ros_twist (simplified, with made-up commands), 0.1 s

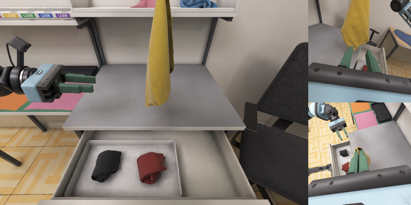R 601 -35 539, 15 70 -70, 99 -11 10, 2. L 536 178 329, 19 -96 -20, -98 -19 1, 34. Base. Head 0 42. Camera 242 0 524, 74 0 -67, 0 -100 0

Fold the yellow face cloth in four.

right_twist: {linear: {x: 0.000, y: 0.000, z: 0.000}, angular: {x: 0.00, y: 0.00, z: 0.00}}
right_gripper: {position: 0.000}
left_twist: {linear: {x: 0.000, y: 0.000, z: 0.000}, angular: {x: 0.00, y: 0.00, z: 0.00}}
left_gripper: {position: 0.034}
cmd_vel: {linear: {x: 0.000, y: 0.000}, angular: {z: 0.00}}
head: {pan: 0.00, tilt: 0.00}
